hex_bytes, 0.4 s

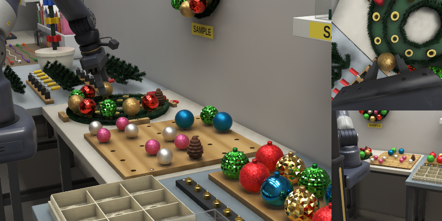R -211 388 1720, 23 97 10, -12 13 -98, 49. Base. Camera 423, -1 26 96, 100 4 0

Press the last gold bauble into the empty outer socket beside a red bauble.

8077FE7EF80080080095C800800800
